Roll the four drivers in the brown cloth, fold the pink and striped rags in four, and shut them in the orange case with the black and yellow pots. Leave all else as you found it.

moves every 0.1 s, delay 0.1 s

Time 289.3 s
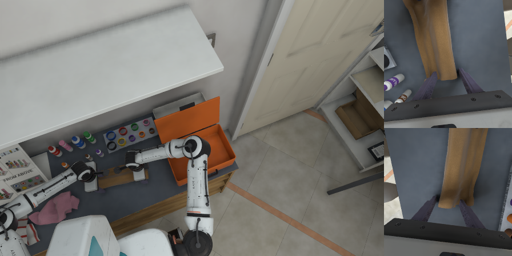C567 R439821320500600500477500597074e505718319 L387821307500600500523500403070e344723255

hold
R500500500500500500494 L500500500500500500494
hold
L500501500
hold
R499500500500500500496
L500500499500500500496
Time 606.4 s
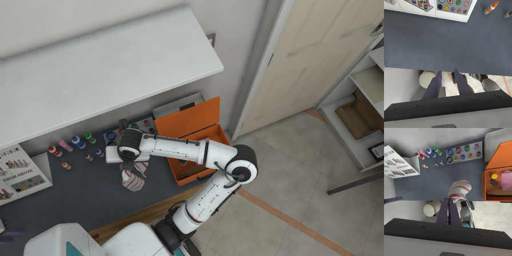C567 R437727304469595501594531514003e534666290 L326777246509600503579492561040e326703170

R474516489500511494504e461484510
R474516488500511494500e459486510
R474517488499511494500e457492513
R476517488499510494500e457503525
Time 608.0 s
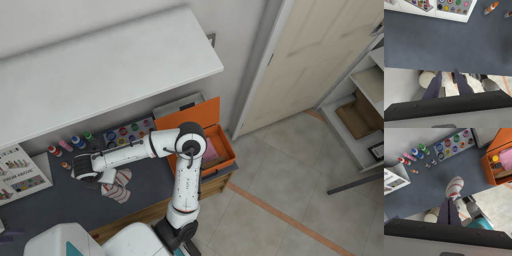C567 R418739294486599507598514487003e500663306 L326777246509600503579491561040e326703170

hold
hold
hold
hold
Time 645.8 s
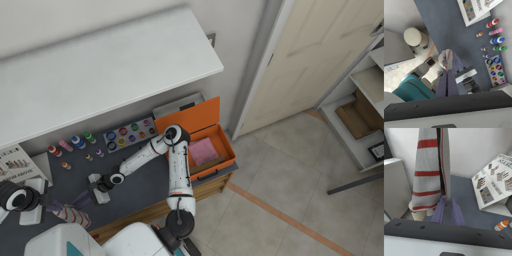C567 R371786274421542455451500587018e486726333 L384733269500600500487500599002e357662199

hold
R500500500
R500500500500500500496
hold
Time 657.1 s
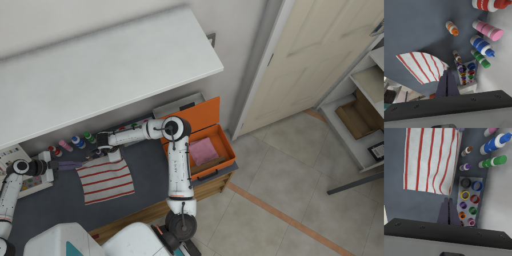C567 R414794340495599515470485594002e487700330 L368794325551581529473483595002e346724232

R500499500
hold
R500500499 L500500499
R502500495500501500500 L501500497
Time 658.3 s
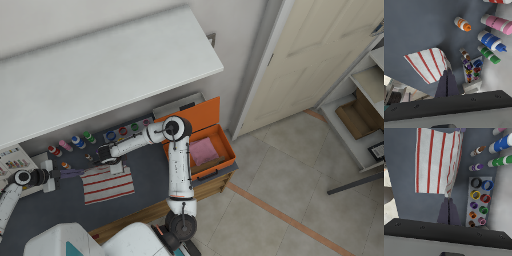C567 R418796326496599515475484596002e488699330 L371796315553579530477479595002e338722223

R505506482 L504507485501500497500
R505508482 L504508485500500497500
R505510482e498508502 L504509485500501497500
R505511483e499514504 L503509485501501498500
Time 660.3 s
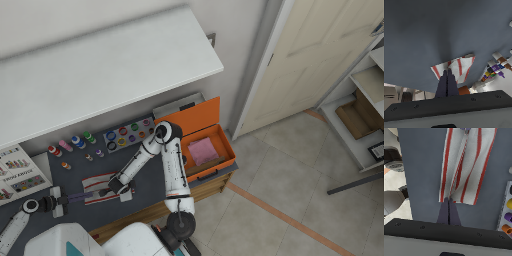C567 R425819303496599515475485596002e479714332 L377818294564570532476478595002e330737205

R501500500
R501500499500500500518 L500500500500501500518
L501499499
R501499498500500500520 L501499498500500500520
R501499497 L501499497
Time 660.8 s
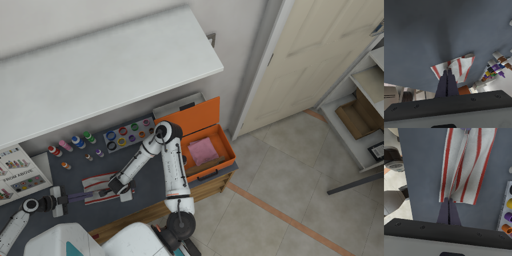C567 R425819303496599515475485596002e479714332 L377817294564570532477478595002e330737206

R500499497
hold
hold
hold
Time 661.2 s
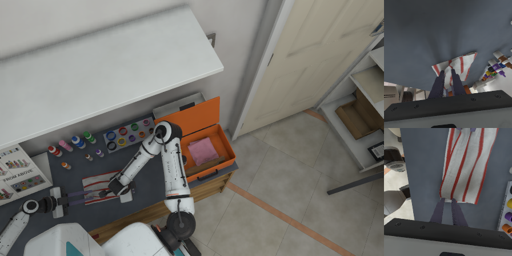C567 R425819302496599515475485596022e479714332 L377817293564570532476478595022e329736205

R501494500 L499494499499500500500
R501487500499500500505 L498487499498500501505
R501480500498500500500 L496480499497499503500
R500477501498500499508 L496477499496499504508
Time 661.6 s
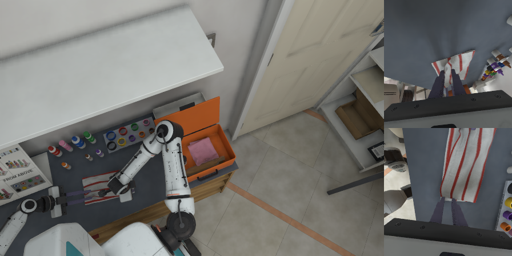C567 R425815302496599514475486596022e480712332 L377813293563571531476480595022e329734205

R501479501497500499500 L496479499496500504500
R502484501497501499500 L497484500497501503510
R502489502497507501500 L498489500500506504500
R501493501496513502500 L499492500503511505512e503490508
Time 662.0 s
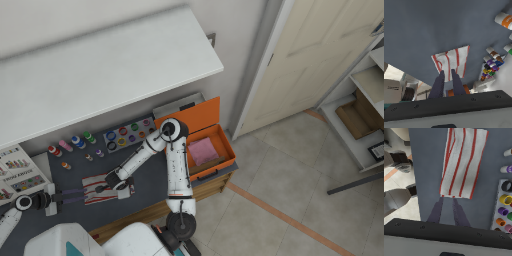C567 R426807302497599510477490597030e485708332 L375805293559576527478483596027e328726205

R501495501496516502500 L500493500505514506500
R501496502496516502503e510498500 L500494501505514506500
R502496502496516503500 L499495501505514506500
R502496502496516503500 L500495501505515506503
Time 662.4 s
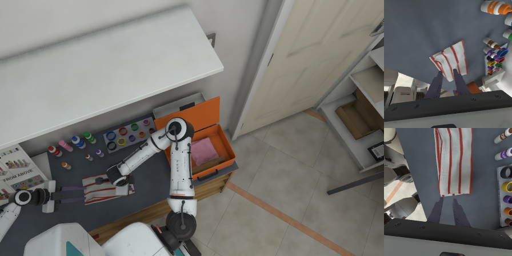C567 R426804303495600505500495600030e490707332 L375802293557580520500476597034e330723209

R503496502495516502500 L500495501505514506500
R503496503495517502504 L500495502505514506500
R502497503496517503500 L500495502505514506500
R502497503496516503500 L500496502505514506504
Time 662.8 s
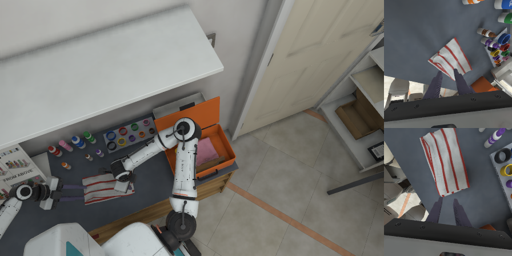C567 R428803304492600499526503597034e497708332 L375800293553583514523469592037e331721212

R503497503496516502500 L500496503505514506500
R503497504496516502500 L500497503505514506500
R504497504496516503500 L501497503505514506500
R504498504496516503503e516500497 L501497503505514506503e507493509
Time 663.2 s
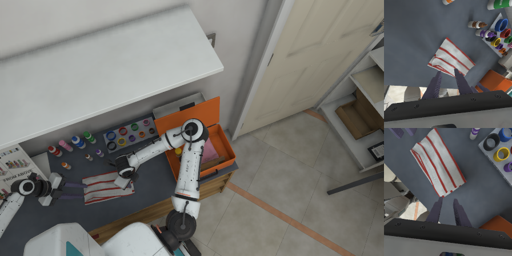C567 R429801306488599496548510587034e503710332 L375799295548587510545466583041e333720216

R504498504496516502500 L501497504505514506500
R504498505496516502500 L501498504505514506500
R504498505496516503500 L502499505505514506500
R504498506496516503500 L502498505505514506504
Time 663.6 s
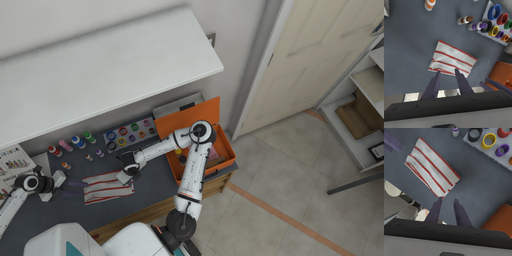C567 R431800308483598493567517572037e511711330 L375797296542591507564465568044e336718219

R504498506496517502500 L502498505505514506500
R505499506496517502500 L503499506505515506500
R505499506496516503500 L503499506505514506500
R505499506496516503503 L504499507505514506503e508493509
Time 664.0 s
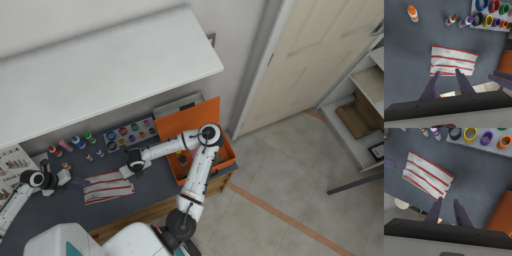C567 R432800310477597492582524552037e518713328 L376797299534594505581468549048e338717223

R505499506496516503500 L504499507505514506500
R506500507496515502500 L504500507505514506500
R505500506497512502500 L504500505504511505500
R503500504498509501500 L503500504503507503500
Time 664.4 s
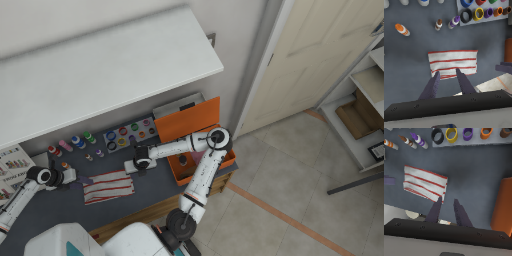C567 R435799313471595492591530530040e526715325 L378797302527596506592472529051e341714227

L501500502
R500500501499501500500 L500500501500501501500
hold
L500500500500500500500
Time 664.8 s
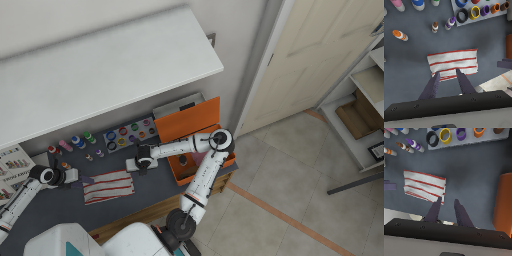C567 R435799314470595492592531524040e528716324 L379797303525597506594474524051e342714228

hold
hold
hold
R499493501499498503500
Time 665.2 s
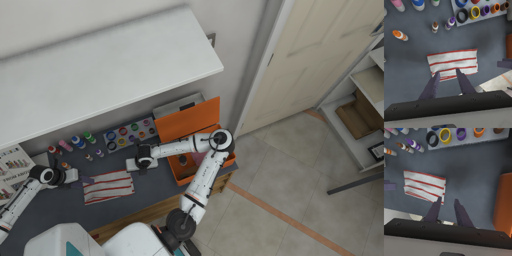C567 R435799314470595492592531524040e528716324 L379797303525597506593474524051e342714228

R498485502498495506500
R498477504497493509500
R497473505496491511500
R497471504495490512500
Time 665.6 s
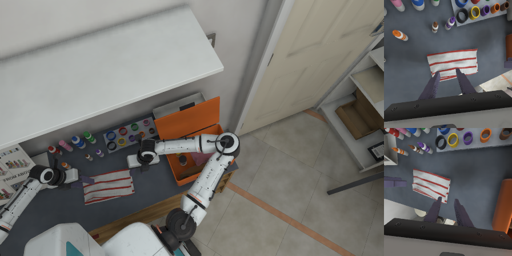C567 R434792315462591486586541530040e533717321 L379797303525597506593474524051e342714228

R497470504495490512500
R497470505495491512500
R497471505495491511500
R498477503496492509500
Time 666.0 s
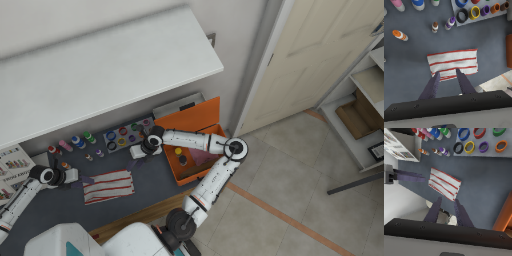C567 R433779317449582473573558537040e540719317 L379797303525597506593474524051e342714228

R498484502497494506500
R499492501
hold
hold
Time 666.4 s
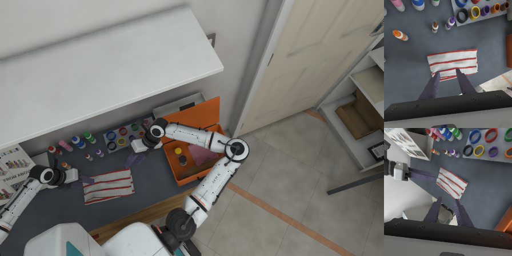C567 R433773318445577466565564540040e540719316 L378797303525597506593474524051e342714228

hold
B500500496
B500500483
L501500500 B500500465
B500500449
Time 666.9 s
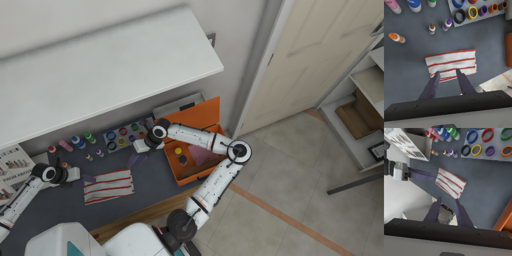C567 R436773319445577468567564538040e543719315 L382797305525597506594474521051e343714230

R502500500 L502500501 B500500440
B500500438
B500500442
B500500452
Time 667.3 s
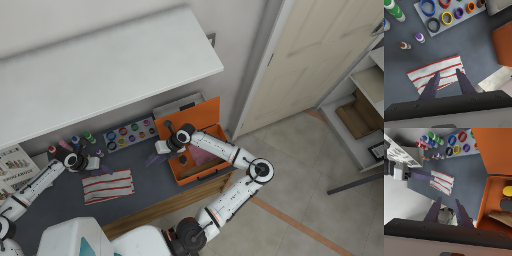C567 R457773320440577478572564525040e560719298 L401797317526597501597474504051e349714249

L499500500 B500500467
R499500500 B500500485
R498500500 L498500499
hold
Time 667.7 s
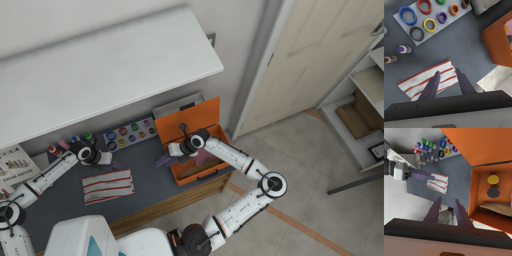C567 R466773320438577484574564519040e569719286 L410797321526597499597474496051e354714260

hold
hold
L503504499500497502500
L506508499500494505503
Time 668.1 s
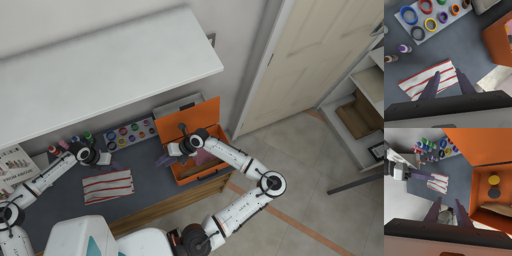C567 R466773320438577483574564519040e568719287 L410797320526597499597474497051e353714259

L510512498499491507500
L511515498499488509500
L510518498499487510500
L508519499500488510500
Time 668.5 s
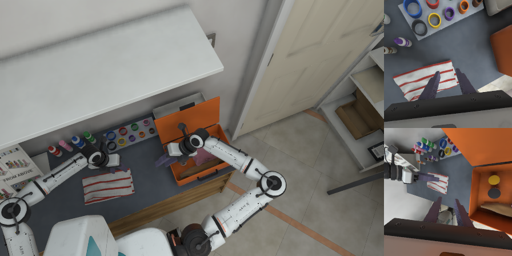C567 R466773320438577483574564519040e568719287 L414803319514599501598486512054e359713262

L507521500500490509500
L505522501499492508500
L503524501498496507500e525509509
L503524501499499506500e521512507
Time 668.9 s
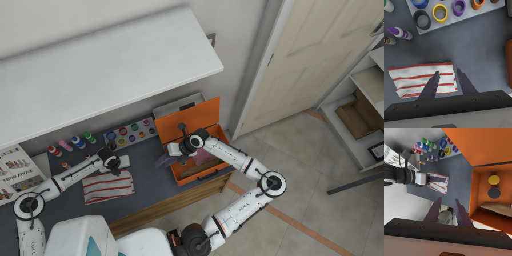C567 R466773320438577483574564519040e568719287 L416812320501600500597499526054e369715267

L502520501500500504500e513512504
L500516500e506510502
L499511500e504506502
L500509499
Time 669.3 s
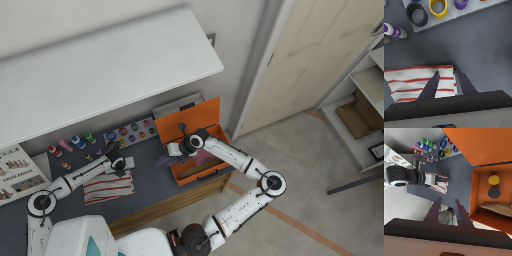C567 R466773320438577483574564519040e568719287 L417820320496600499596504526054e375719269

L500504501
L500503500500500500494
L499503500
L497503500
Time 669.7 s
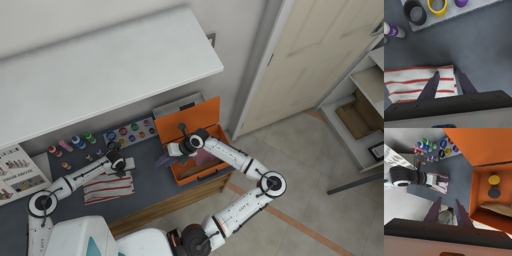C567 R466773319438577484574564519040e568719287 L417821320496600499596504526054e376721269

L495503499500500501494
L494502499499500502500
L494502499499500502494
L494503499
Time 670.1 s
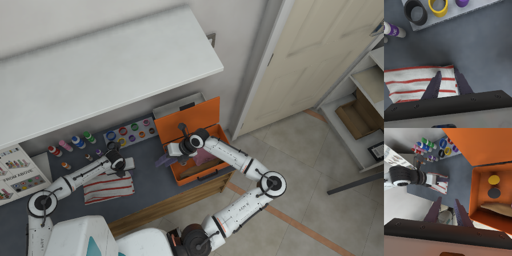C567 R466773320438577483574564519040e568719287 L416821320496600499596504526037e375721269

L493503498500500502494
L492502498
L493502498499500502494
L493502498499500503500
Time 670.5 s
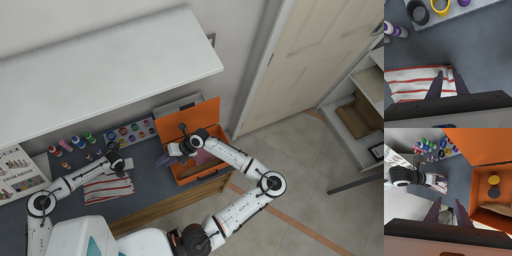C567 R466773320438577483574564519040e568719287 L415821319495600499596505526026e375720269

L494502498499500503494
L492502498499500503500
L492502498499500502494
L491501498
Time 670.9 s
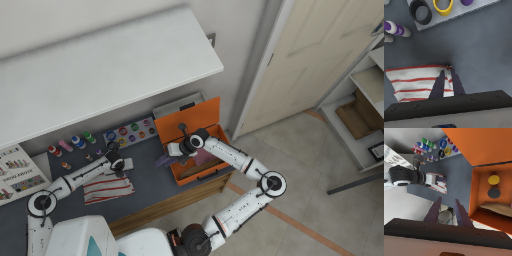C567 R466773320438577483574564519040e568719287 L413821319492600498596508526015e375720269

L492501498500500502495
L494500499500500501500
L496501499500500501497
hold
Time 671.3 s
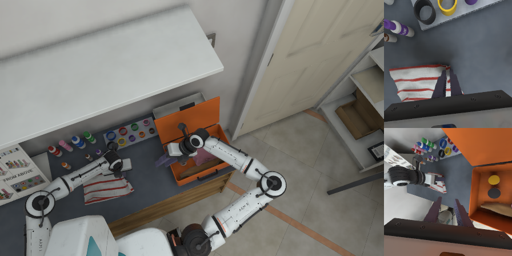C567 R466773320438577483574564519040e568719287 L411821318491600498596509526010e374719269

L498502499499500500497
hold
hold
L497497499501500498500
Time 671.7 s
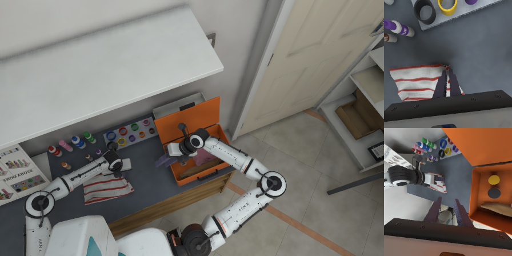C567 R466773319438577483574564519040e568719287 L411821318491600498596509526009e374719269

L495492499502500494497
L494486499502500490500
L496482499503500487497
L496481499503500487500e467491485
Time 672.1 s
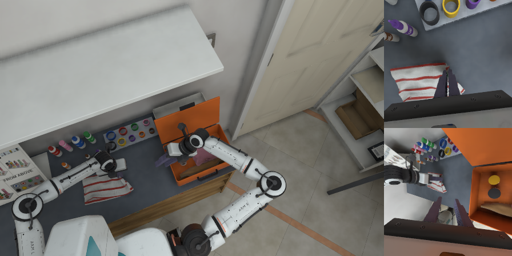C567 R466773320438577483574564519040e568719287 L409816318502600501597498526004e366717266

L495483499503500487500
L495485499503500487504
L495486498503500486500
L494487498503500486500
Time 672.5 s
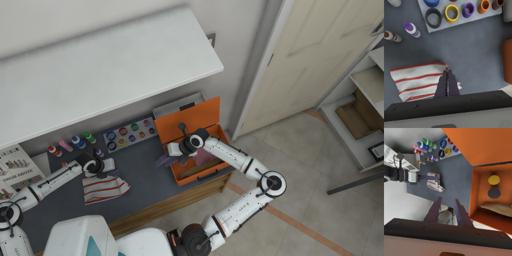C567 R466773320438577483574564519040e568719287 L407809317521598506594478525004e352715259

L494488498503500486500
L494489498503500487500
L494489498503500487500
L493490498503500486500
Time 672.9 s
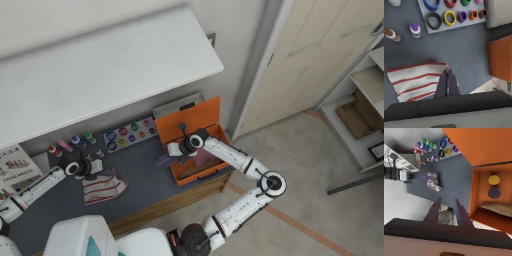C567 R466773320438577483574564519040e568719287 L404804316540591511588458523004e340719250

L493492497503500487500
L494495498503500490500
L496497499502500493500e492506490
L498498500501500496500
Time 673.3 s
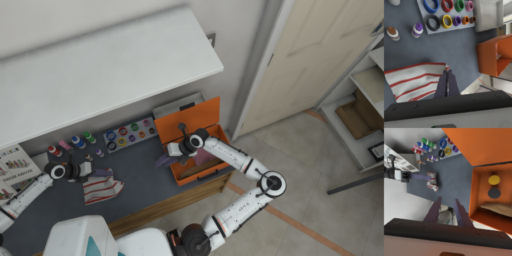C567 R466773320438577483574564519040e568719287 L402801315555582515580443521004e332725241

L499499500
hold
hold
hold
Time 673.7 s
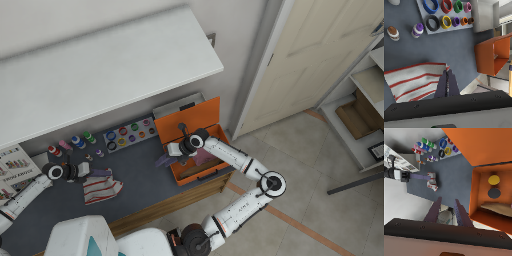C567 R466773320438577483574564519040e568720287 L401800315557581516578441521004e331725240

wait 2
R492503499500499502500 L500500500500501500500
R484506497500497504500 L500500500500502500500
R476508496500496506500 L500500500500503500500
R471510496501495507497 L500500500500504499500
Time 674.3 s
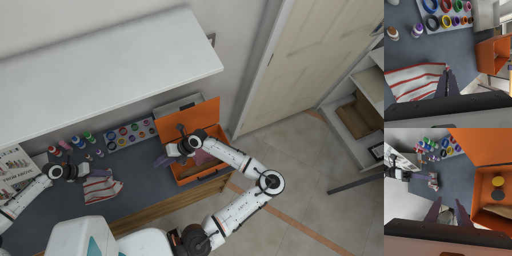C567 R462774319436575482572566521040e567719288 L401800315557581515579441520004e332726240

R469511495501494508500 L500499500500504500500
R469511495501495508500e484498518 L500499500500504500500
R469511495501495508500e483502519 L500499500500505500500
R468510495501495508500e483505518 L500500500500505500500
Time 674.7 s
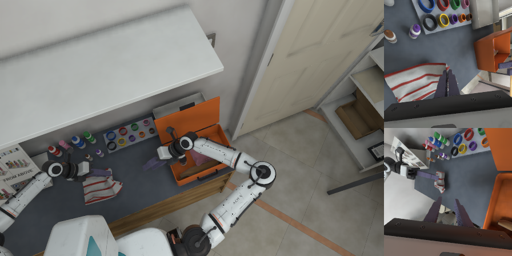C567 R449779316430568477562574527040e561719296 L401800315558581511580441515004e333726241

R469511495500495508500e482508518 L500500500500504500500
R469510495501495508500 L499500500500504500500
R469510495501494509500 L499500500500504500500
R469511495500494509500 L500500500500504500500
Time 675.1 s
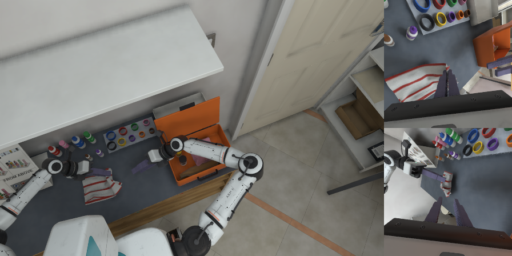C567 R436784314425559471551580532037e552722304 L401800315558581507580441509004e334727243

R469511495500495508497 L500500500500505500500
R469510495501495508500 L500499500500505500500
R469510495501495508500e477528509 L500499500500504500500
R471510495501495508500e478530506 L499500500500504500500
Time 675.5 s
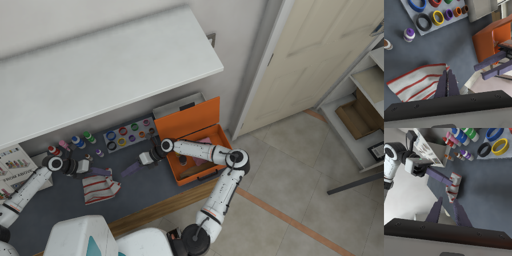C567 R422788312421550464537585536034e542731310 L401800315559581503581441504004e336728244

R477509496501496506500e482525503 L499500500500503500500
R484506497500498504500e487519501 L500500500500502500500
R492503498500499502500e495511499
hold
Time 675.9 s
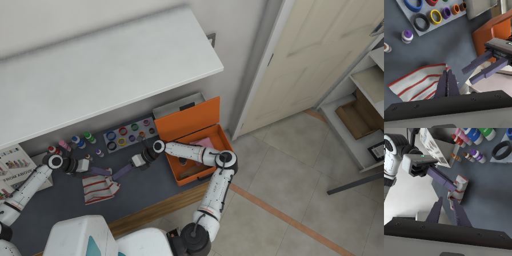C567 R412792309419542459527588539034e534742312 L401800315559581500581441501004e337728246

hold
hold
R498502499500500500503
R495504497500500500505
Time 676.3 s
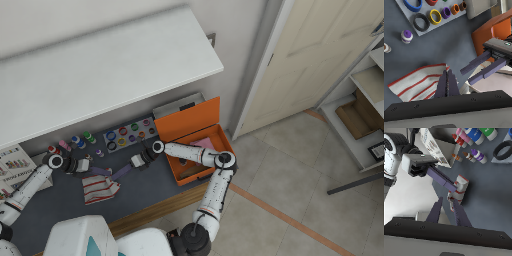C567 R411792309419542460526588539034e534743312 L401800315558581500581442500004e337728246

R492507495
R491508494500500500503
R491508494
R491507495
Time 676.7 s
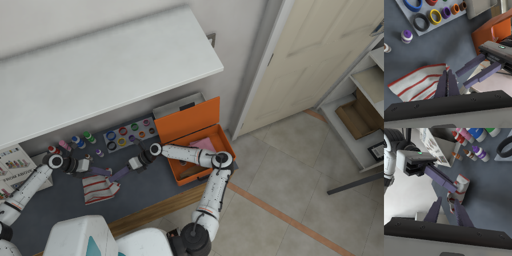C567 R408795307419542459526588539040e531745312 L401800315558581500581442500004e337728246

R491506496
R490505495
R491505495
R491504496
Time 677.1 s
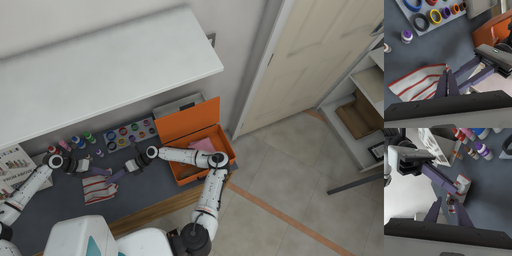C567 R403798305419542459526588539040e528747313 L401800315558581500581442500004e337728246

R493503497
R495502498
hold
hold
